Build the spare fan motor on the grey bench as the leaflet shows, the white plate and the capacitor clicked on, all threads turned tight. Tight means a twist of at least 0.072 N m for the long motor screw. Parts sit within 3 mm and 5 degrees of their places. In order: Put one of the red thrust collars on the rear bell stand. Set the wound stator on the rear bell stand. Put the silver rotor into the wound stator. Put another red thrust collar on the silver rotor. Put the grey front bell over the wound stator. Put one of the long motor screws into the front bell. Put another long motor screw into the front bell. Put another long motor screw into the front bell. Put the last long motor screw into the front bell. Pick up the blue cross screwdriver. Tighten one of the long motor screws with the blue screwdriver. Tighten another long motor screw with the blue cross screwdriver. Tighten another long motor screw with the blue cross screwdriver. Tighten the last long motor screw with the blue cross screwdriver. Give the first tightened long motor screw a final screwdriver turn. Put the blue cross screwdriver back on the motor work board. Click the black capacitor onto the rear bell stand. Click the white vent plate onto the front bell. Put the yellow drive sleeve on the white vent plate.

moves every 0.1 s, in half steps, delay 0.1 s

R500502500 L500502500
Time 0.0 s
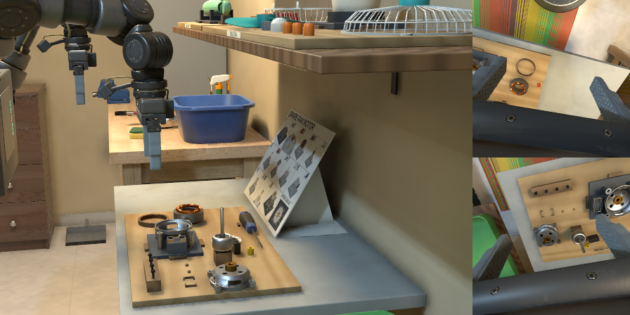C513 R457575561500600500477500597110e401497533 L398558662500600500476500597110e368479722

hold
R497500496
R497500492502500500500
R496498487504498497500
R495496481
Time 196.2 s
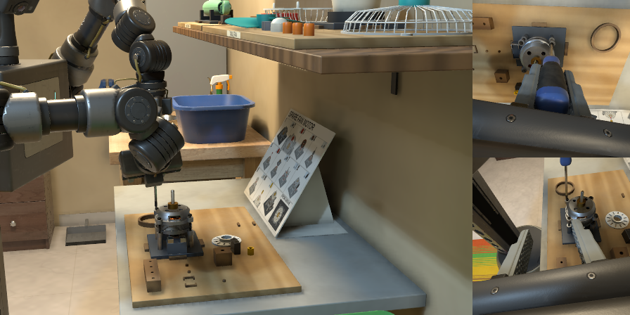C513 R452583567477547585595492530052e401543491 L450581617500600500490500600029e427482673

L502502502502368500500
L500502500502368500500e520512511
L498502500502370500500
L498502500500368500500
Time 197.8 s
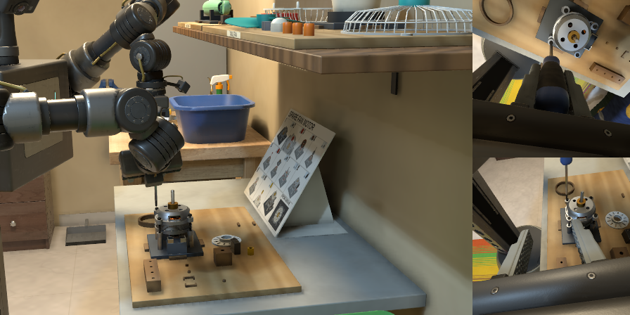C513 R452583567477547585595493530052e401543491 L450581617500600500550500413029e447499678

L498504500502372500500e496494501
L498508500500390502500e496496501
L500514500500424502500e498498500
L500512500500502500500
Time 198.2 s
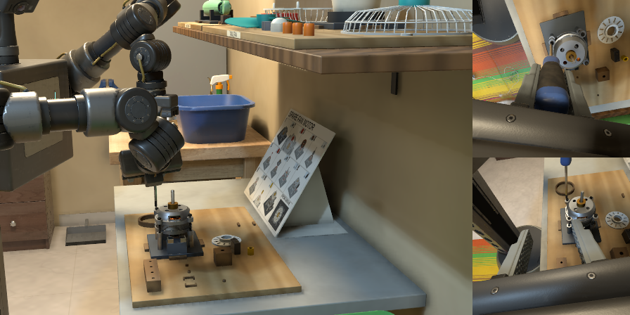C513 R452583567477547585595493530052e401543491 L450581617499600500598501480029e447499678

L500512500500576500500
L500512500500620500500
L502512500498632500500
L502512500498634500500
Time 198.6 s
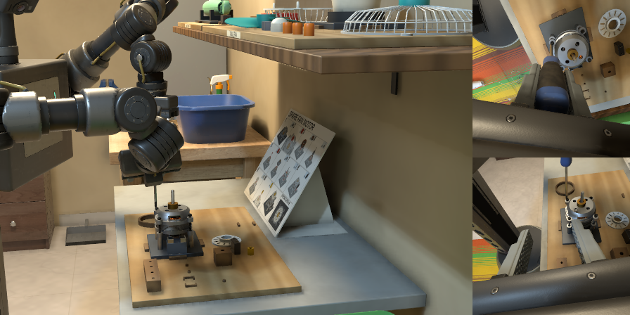C513 R452583567477547585595492530052e401543491 L450582617499600500588501452029e445497678

L502512500498634500500
L500512498498636498500
L500512498496636499500
L500512498496636501500e476474500
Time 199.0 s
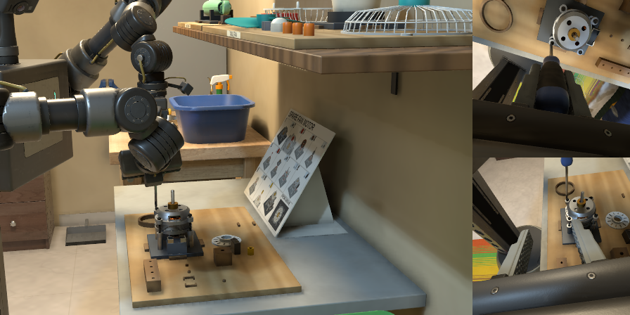C513 R452583567477547585595492530052e401543491 L450582617499600501518501402029e442493677

L502512498496634501500
L499512496496634501500
L499512496496634501500
L499510496496634501500
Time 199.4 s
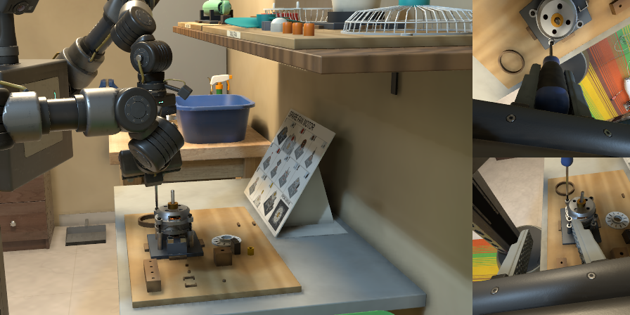C513 R452583567477547585595492530052e401543491 L451582617500600501434501425029e437489676

L500508498498634500500e473478497
L500504500498632500500e466474492
L498504500498632500500
L500504498498634500500
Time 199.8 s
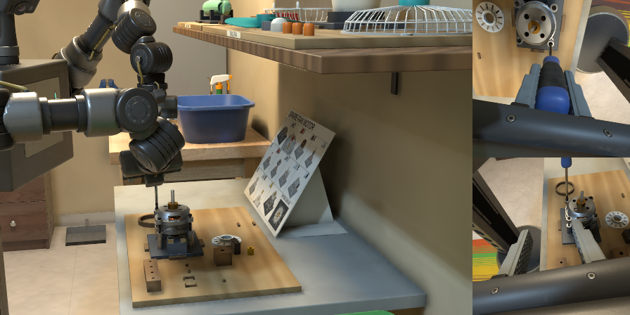C513 R452583567477547585595493530052e401543491 L451582617499600500400499504029e433486674

L500504498498632500500e483488495
L500504498498632500500
L500504498498630500500e494494503
L500504498498632500500e501498506
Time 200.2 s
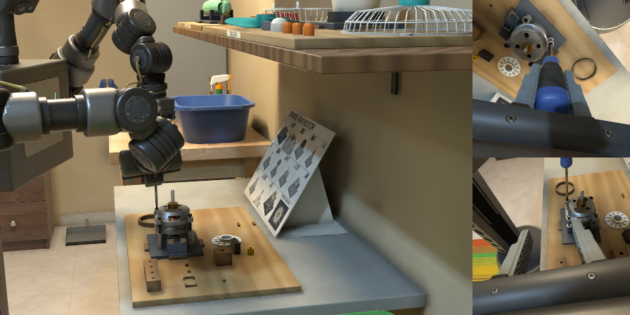C513 R452583567477547585595493530052e401543491 L451582617500600501441499581029e429483672

L500504498498622500500
L500504498496582503500
L500504498
hold
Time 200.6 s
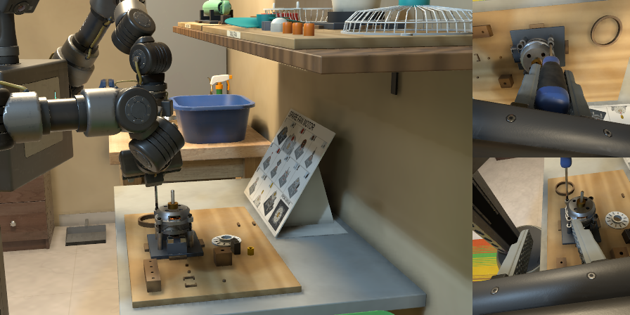C513 R452583567477547585595493530052e401543491 L451582617500600501515499599029e428483672

L500504498498500500500
hold
hold
L500498498498480500500
L500492498498454500500
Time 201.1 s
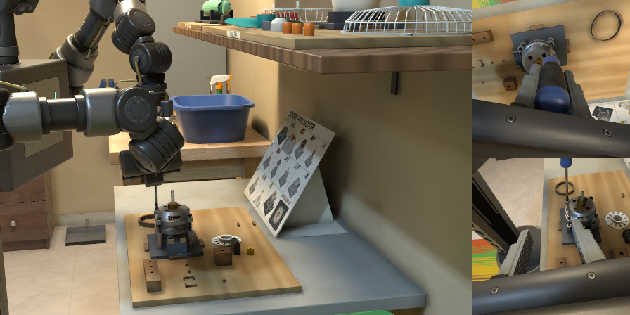C513 R452583567477547585595493530052e401543491 L451582617500600501519499598029e427482672

L500492498498418500500
L500496500498390500500
L500500502500374500500
L500502502500368500500
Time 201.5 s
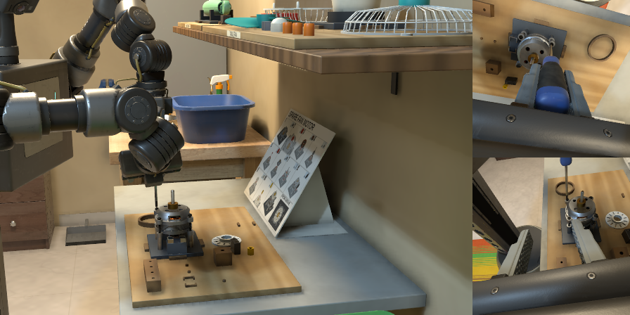C513 R452583567477547585595493530052e401543491 L450581617500600500470500596029e431484674

L500502500500368500500e520514511
L500502500500368500500
L500502500500370502500
L500502500500368502500
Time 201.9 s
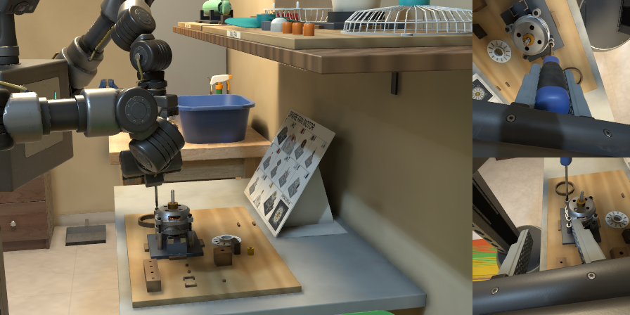C513 R452583567477547585595493530052e401543491 L451581617500600500407500536029e436488676

L500502502502368500500e517514505
L498502500502370500500
L498502500502370500500
L498502500500368500500
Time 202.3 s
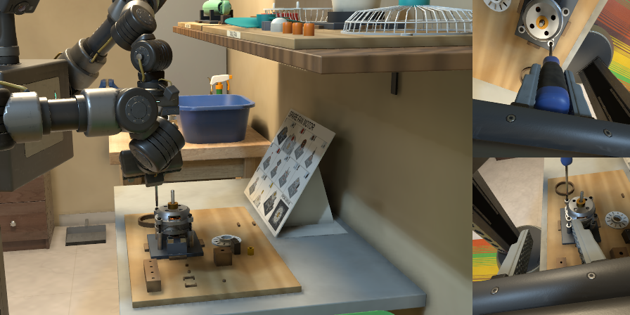C513 R452583567477547585595493530052e401543491 L451581617500600500413500450029e441492678

L500502502500366500500e515514503
L500502502500368500500
L500502500502370502500
L498502498502370502500
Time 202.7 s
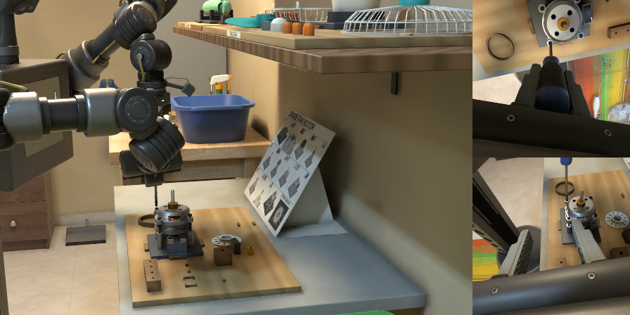C513 R452583567477547585595493530052e401543491 L451581617500600500486499401029e445496678

L500502500502368500500e500500500
L500502502502368500500e494494503
L498502502500368500500e490486502
L498504500500372500500
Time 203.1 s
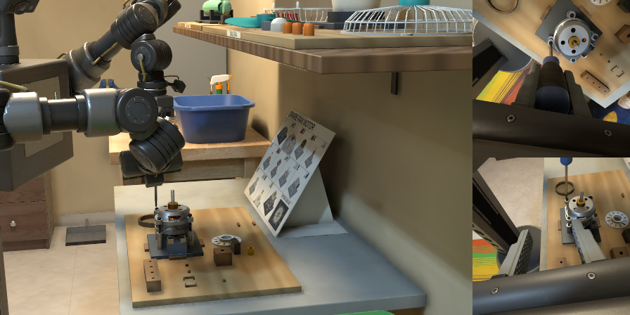C513 R452583567477547585595493530052e401543491 L451581617500600500568500427029e447499678

L500508500500392500500e504504501
L500514500500426500500e512518500
L500512500500502500500
L500512500500576500500
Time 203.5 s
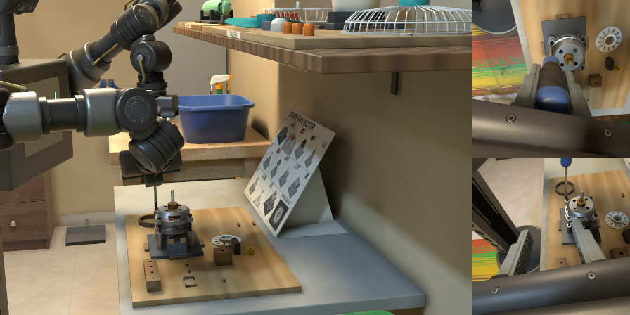C513 R452583567477547585595493530052e401543491 L451582617500600500600500491029e448500678

L500512500500620500500
L500512500500632500500
L500512500498634500500e480474500
L502512500498636500500e478472502
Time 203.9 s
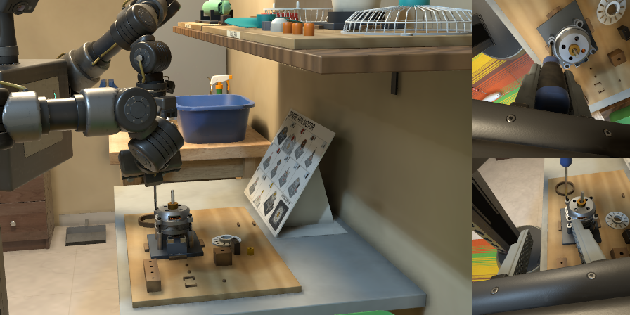C513 R452583567477547585595492530052e401543491 L450582617500600500575500434029e447499678

L500512500498634500500e478474500
L500512498498634500500e477476498
L500512498498634500500
L500512498498636500500
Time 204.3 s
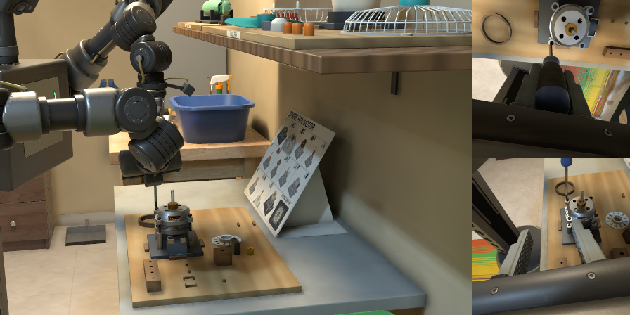C513 R452583567477547585595492530052e401543491 L450582617499600501496501400029e442494677

L500512498496636501500
L500510498496636501500
L500510498496634501500e475476498
L499510496496634503500e473476495
